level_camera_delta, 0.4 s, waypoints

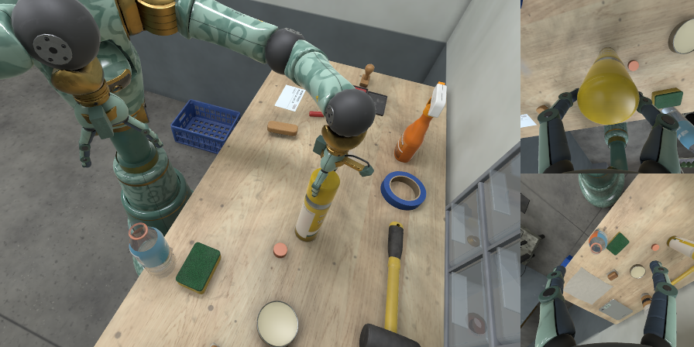R -183 317 264, 0 100 0, 92 0 40, 83, tips 0 -50 96, 0 49 97. L 137 445 309, 0 100 0, -62 0 -79, 50, tips 0 31 97, 0 -30 97. Camera 662, 3 81 59, 100 -4 0

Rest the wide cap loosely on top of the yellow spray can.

R500500500500500500500 L500512499500500500485t500484498i500525494
